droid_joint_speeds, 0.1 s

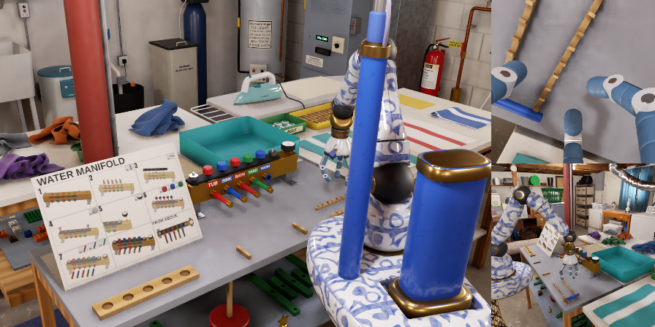R joints 5 26 -2 114 2 41 -32, 474 -44 91, -1 1 -100, 91 41 0, 50, tips 0 -54 147, 20 11 147, -20 12 147. Torso joints 579. Base. Camera -983 645 856, 88 -23 -41, -24 -97 2

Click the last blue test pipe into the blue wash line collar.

[0.48, 0.12, -0.03, -0.06, 0.04, -0.06, -0.54, 0.64, 0.000, 0.000, 0.000, 0.000, 0.000, 0.000, 0.000, 0.000, 0.000, 0.000, 0.000, 0.000, 0.00]
